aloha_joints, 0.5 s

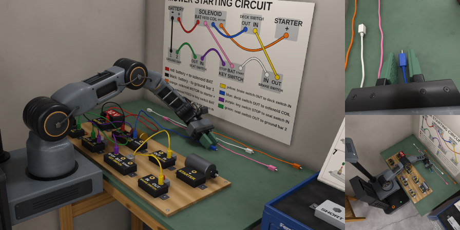R joints -2 66 64 -65 74 -53, 637 -140 872, -2 -88 -48, -100 2 0, 22. Torso joints 492. Base. Camera -314 -972 1448, 62 70 -35, 76 -65 4
[-0.043, 1.147, 1.123, -1.138, 1.298, -0.917, 0.23, 0.492, 0.000, 0.000, 0.000]

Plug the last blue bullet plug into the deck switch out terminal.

[-0.043, 1.153, 1.114, -1.134, 1.305, -0.923, 0.01, 0.491, 0.000, 0.000, 0.000]
